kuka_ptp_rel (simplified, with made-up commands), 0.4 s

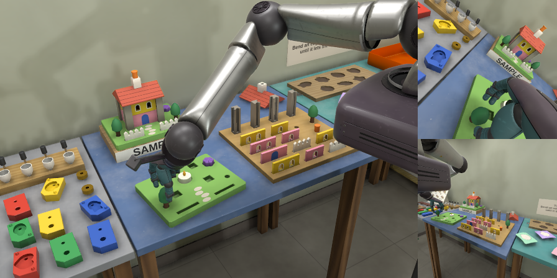R joints -7 97 63 90 47 -83 -54, 476 336 61, 4 0 -100, 97 -25 4, 49, tips 15 14 125, 24 79 125, 6 79 126, -9 40 66, -21 40 59. Torso joints 861. Base. Camera -181 748 671, 64 -56 -52, -67 -74 -4

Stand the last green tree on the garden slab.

PTP_REL {A1 10.05, A2 -4.16, A3 0.26, A4 11.29, A5 -0.53, A6 -0.97, A7 -0.28}
GRIP(49.3)
SET_torso({t1 3.8})
